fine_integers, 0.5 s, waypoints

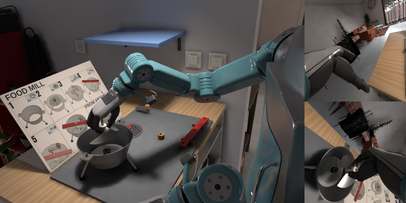R 564 -140 162, 33 -25 -91, 62 79 1, 16, tips 15 32 124, 21 63 125, 4 63 125. L 373 155 115, 42 -11 -90, -74 -61 -27, 96, tips 15 12 123, 21 -106 124, 4 -106 125. Base. Camera 214 429 550, 28 -86 -43, -96 -28 -6
56377,-14038,16227,8937,25812,-1841,1623,1531,3161,12410,2086,6308,12501,365,6259,12508,37265,15517,11468,-26642,13353,-6596,9600,1514,1192,12311,2122,-10561,12426,406,-10615,12531,0,0,0

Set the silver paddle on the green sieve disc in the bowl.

56479,-14076,11012,8614,25946,-1757,163,1560,4958,11811,2025,5187,12119,416,5590,12228,37265,15521,11473,-26642,13351,-6599,9600,1513,1192,12312,2123,-10561,12426,406,-10614,12531,-15,17,-4
